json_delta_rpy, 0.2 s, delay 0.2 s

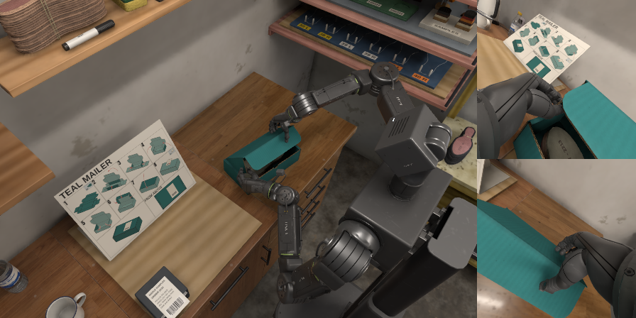R 512 -143 1082, -15 12 -98, 97 -17 -17, 65, tips 13 0 104, 17 77 105, 3 78 105, -11 78 102, -23 78 91. L 531 42 1028, 84 -48 -25, -50 -87 0, 1, tips 14 -32 105, 18 -45 105, 6 -45 106, -10 -41 101, -23 -41 91. Base. Camera 60 637 2082, 39 -47 -79, -76 -65 1

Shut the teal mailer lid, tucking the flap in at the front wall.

{"right": {"grip": 0.78, "thumb": {"thumb_x": -0.5, "thumb_y": 0.9, "thumb_z": -0.3}}, "left": {"position": {"x": 0.0, "y": 1.7, "z": -0.5}, "grip": 0.13, "thumb": {"thumb_x": 0.0, "thumb_y": 4.4, "thumb_z": 0.2}, "index": {"index_x": 0.2, "index_y": -3.7, "index_z": -0.1}, "middle": {"middle_x": -0.3, "middle_y": -4.0, "middle_z": 0.0}, "ring": {"ring_x": 0.0, "ring_y": -6.1, "ring_z": 1.0}, "little": {"little_x": 0.0, "little_y": -5.0, "little_z": -0.1}}}
